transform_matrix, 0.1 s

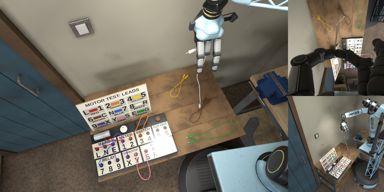R 564 223 569, 0 0 -100, -100 -1 0, 0, tips 0 -14 158, 30 102 172, 0 6 161, -30 102 173. Camera 108 483 1172, 42 0 -91, -14 -99 -6
matrix: 0.005 -1.000 0.003 0.564 -1.000 -0.005 -0.005 0.223 0.005 -0.003 -1.000 0.569; gripper: 0.000; thumb: 0.000 -0.014 0.158; index: 0.030 0.102 0.172; middle: 0.000 0.006 0.161; ring: -0.030 0.102 0.173

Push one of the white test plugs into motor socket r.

matrix: 0.006 -1.000 0.005 0.542 -1.000 -0.006 -0.028 0.246 0.028 -0.005 -1.000 0.552; thumb: 0.000 -0.011 0.156; index: 0.030 0.101 0.173; middle: 0.000 0.000 0.157; ring: -0.030 0.101 0.173
